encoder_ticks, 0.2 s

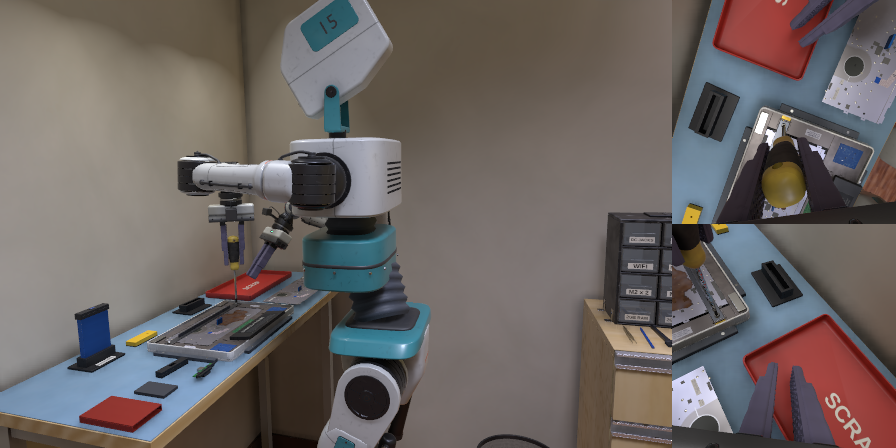R joints 2 44 3 114 -111 79 -32, 460 -275 73, 40 47 -78, 76 -65 0, 16. L joints 93 -10 -92 67 -87 89 16, 436 -121 152, 0 0 -100, -88 -48 0, 33. Torso joints 375. Base. Camera -278 1112 449, 30 -94 -14, -95 -30 -2
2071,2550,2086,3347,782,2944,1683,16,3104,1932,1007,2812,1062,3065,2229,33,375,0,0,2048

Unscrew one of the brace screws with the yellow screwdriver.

2074,2551,2087,3347,784,2948,1684,16,3097,1931,1017,2809,1053,3073,2558,23,373,0,0,2048
